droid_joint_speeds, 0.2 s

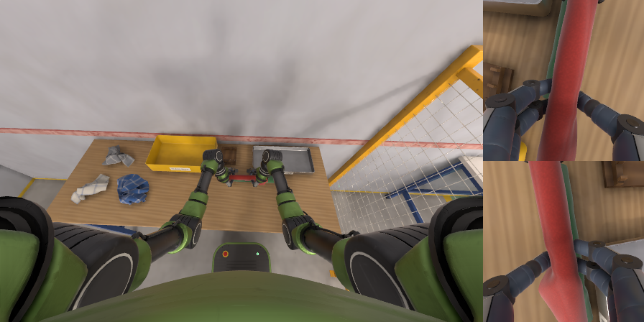R joints -9 11 79 23 -109 10, 526 -68 88, 30 32 -90, 96 -10 28, 18, tips 0 -19 144, 12 17 147, -12 15 147. L joints -11 11 78 24 -109 10, 526 58 87, 29 -33 -90, -96 -10 -27, 13, tips 0 17 143, 12 -16 147, -12 -11 145. Torso joints 815. Base. Head 0 58. Camera 104 0 956, 53 0 -85, 0 -100 0

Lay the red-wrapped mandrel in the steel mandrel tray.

[0.00, 0.00, 0.00, 0.00, 0.00, 0.00, 0.97, 0.000, 0.000, 0.000, 0.000, 0.000, 0.000, 0.000, 0.000, 0.000, 0.00, 0.00, 0.00, 0.00, 0.00, 0.00, 1.00, 0.000, 0.000, 0.000, 0.000, 0.000, 0.000, 0.000, 0.000, 0.000, 0.000, -0.005, -0.048, -0.02, 0.00, 0.00]
